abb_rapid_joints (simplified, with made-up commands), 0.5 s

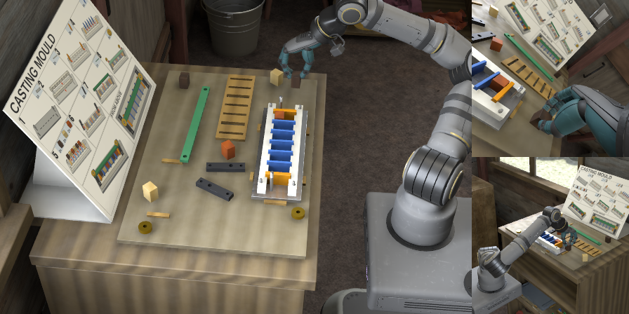R joints 120 68 125 108 -63 77 12, 354 -240 98, 0 0 -100, 98 -18 0, 15, tips 13 25 104, 21 53 105, 5 54 104. Torso joints 360. Base. Camera 360 1114 1112, 7 -72 -69, -100 -9 -1
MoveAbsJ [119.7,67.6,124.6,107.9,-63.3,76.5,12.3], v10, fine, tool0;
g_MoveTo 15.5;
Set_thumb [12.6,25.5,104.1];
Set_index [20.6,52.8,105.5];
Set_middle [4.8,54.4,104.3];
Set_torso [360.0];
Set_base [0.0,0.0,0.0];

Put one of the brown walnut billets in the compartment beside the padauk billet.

MoveAbsJ [112.5,60.0,131.6,111.8,-57.7,76.1,22.2], v300, fine, tool0;
g_MoveTo 0.7;
Set_thumb [14.7,40.7,99.2];
Set_index [19.1,44.2,102.7];
Set_middle [4.5,48.1,101.8];
Set_torso [358.9];
Set_base [0.0,-0.1,0.0];
